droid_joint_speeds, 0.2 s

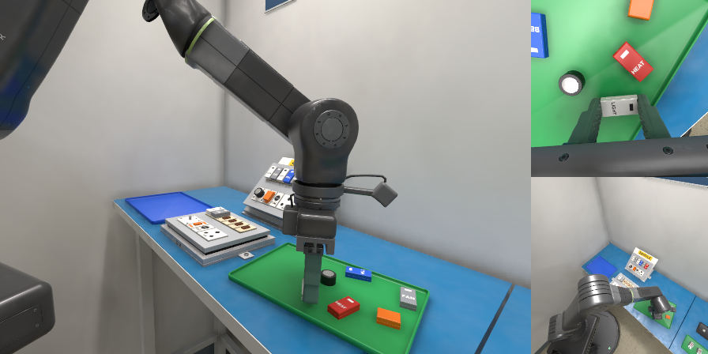R joints 57 49 76 0 54 18, 306 -506 27, 0 0 -100, -97 -25 0, 41. Torso joints 452. Camera -59 -587 248, 90 40 -17, 41 -91 4

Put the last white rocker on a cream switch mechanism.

[-0.10, -0.26, 0.02, 0.00, 0.25, -0.38, 0.72, -0.001]
